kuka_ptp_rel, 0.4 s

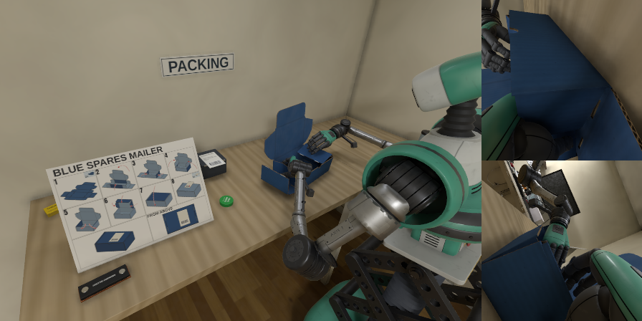R joints 43 36 -25 77 119 -79 -110, 547 -130 870, 32 66 -68, -39 74 54, 55, tips 16 5 125, 21 76 126, 4 75 125, -13 72 122, -27 74 109. L joints 29 36 -37 118 31 -50 -50, 540 72 827, 74 10 -66, -13 99 1, 0, tips 17 -42 124, 24 -55 126, 5 -53 125, -12 -51 121, -27 -51 109. Torso joints 207. Base. Camera -75 791 1456, 67 -52 -52, -60 -80 3

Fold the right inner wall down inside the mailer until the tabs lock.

R: PTP_REL {A1 -2.01, A2 3.06, A3 -0.89, A4 8.13, A5 -6.44, A6 7.35, A7 3.67}
R: GRIP(42.9)
R: SET_thumb({thumb_x -0.8, thumb_y 4.2, thumb_z -1.2})
R: SET_index({index_x 0.0, index_y -4.6, index_z -1.0})
R: SET_middle({middle_x 0.1, middle_y -4.9, middle_z -1.2})
R: SET_ring({ring_x 0.0, ring_y -3.0, ring_z 0.0})
R: SET_little({little_x -0.1, little_y -3.9, little_z 0.0})
L: GRIP(0.3)
